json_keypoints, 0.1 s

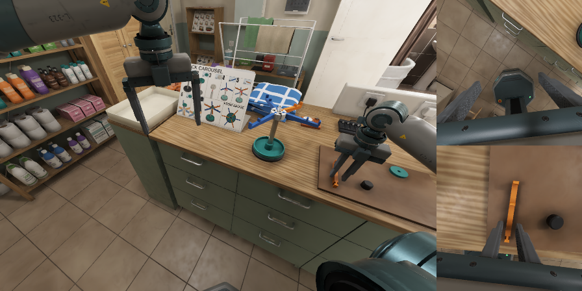R 360 -572 45, 0 0 -100, -72 -70 0, 28. L 522 -17 285, 0 0 -100, 0 -100 0, 128. Base. Camera 134 -27 541, 71 -22 -67, -30 -96 0
{"right": {"points": [360.4, -571.6, 165.3, 377.6, -555.1, 45.3, 343.1, -588.5, 45.4]}, "left": {"points": [522.2, -17.0, 405.0, 522.0, -90.7, 284.9, 522.0, 57.3, 285.2]}, "base": [0.0, 0.0, 0.000]}

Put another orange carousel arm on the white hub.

{"right": {"points": [360.5, -571.4, 146.0, 377.9, -554.8, 26.0, 343.5, -588.2, 26.0]}}
